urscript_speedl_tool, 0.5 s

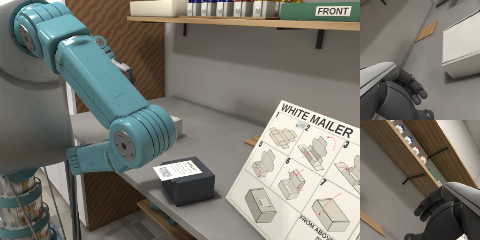R -45 345 773, 77 50 39, 45 -87 23, 35, tips 15 22 124, 21 72 125, 4 72 125. L -254 319 1348, 8 100 -2, -99 9 15, 21, tips 15 -29 124, 21 -65 126, 4 -65 125. Base. Camera 1269, 1 33 94, 100 -2 0

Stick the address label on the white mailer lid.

speedl(in_tool([0.000, 0.000, 0.000, 0.00, 0.00, 0.00]), a=5) # right
rq_move(163) # right
set_thumb([0.000, 0.000, 0.000]) # right
set_index([0.000, 0.000, 0.000]) # right
set_middle([0.000, 0.000, 0.000]) # right
speedl(in_tool([0.000, 0.000, 0.000, 0.00, 0.00, 0.00]), a=5) # left
rq_move(198) # left
set_thumb([0.000, 0.000, 0.000]) # left
set_index([0.000, 0.000, 0.000]) # left
set_middle([0.000, 0.000, 0.000]) # left
set_base([-0.162, -0.037, -0.147])
